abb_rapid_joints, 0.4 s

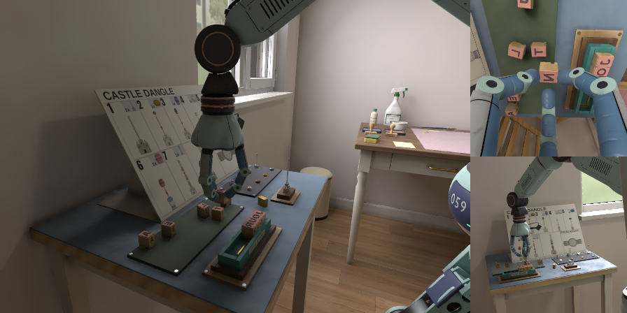R joints -9 47 73 -2 52 -121, 592 102 83, 0 0 -100, -66 75 0, 21, tips 0 -20 146, 17 10 147, -14 8 145. Torso joints 283. Camera 513 582 296, 10 -95 -28, -99 -10 1
MoveAbsJ [-9.5,47.2,73.2,-1.6,52.3,-121.0], vmax, fine, tool0;
g_MoveTo 21.1;
Set_thumb [0.0,-20.0,146.3];
Set_index [16.9,10.2,146.6];
Set_middle [-13.7,7.9,145.2];
Set_torso [283.0];

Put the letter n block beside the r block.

MoveAbsJ [-17.7,44.2,80.5,-2.4,48.5,-111.2], vmax, fine, tool0;
g_MoveTo 6.1;
Set_thumb [0.0,-17.9,145.5];
Set_index [13.5,7.5,144.9];
Set_middle [-13.6,7.9,145.2];
